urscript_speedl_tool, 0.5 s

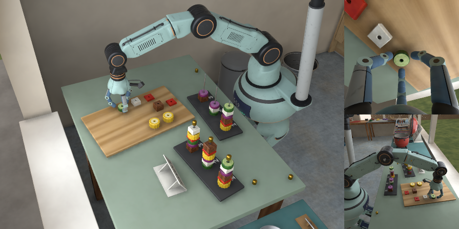R -194 1017 1135, 1 100 1, -57 1 -82, 46, tips 0 -31 147, 27 16 147, -27 16 147. Base. Camera 1054, 1 69 73, 100 -2 0

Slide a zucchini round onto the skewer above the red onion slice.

speedl(in_tool([0.002, 0.000, 0.011, 0.00, 0.00, 0.00]), a=5)
rq_move(221)
set_thumb([0.000, 0.023, -0.007])
set_index([-0.026, -0.014, -0.011])
set_middle([0.026, -0.014, -0.011])
set_base([0.000, 0.000, 0.000])
